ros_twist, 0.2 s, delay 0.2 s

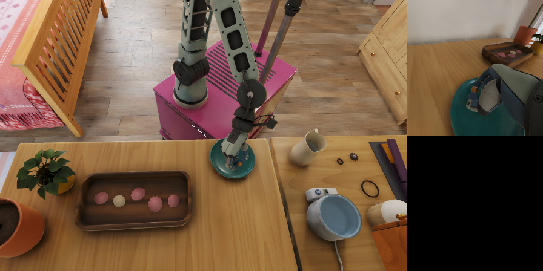R 570 411 27, 9 50 -86, 98 -18 0, 5, tips 14 26 90, 15 51 91, 5 36 57, -8 35 50, -18 34 46. Camera 872 475 662, -42 -29 -86, -66 75 7

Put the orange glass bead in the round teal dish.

twist: {linear: {x: 0.001, y: 0.002, z: -0.025}, angular: {x: 0.00, y: 0.00, z: 0.00}}
gripper: {position: 0.002}
thumb: {thumb_x: 0.000, thumb_y: 0.000, thumb_z: 0.000}
index: {index_x: 0.000, index_y: 0.000, index_z: 0.000}
middle: {middle_x: 0.000, middle_y: 0.000, middle_z: 0.000}
ring: {ring_x: 0.000, ring_y: 0.000, ring_z: 0.000}
little: {little_x: 0.000, little_y: 0.000, little_z: 0.000}
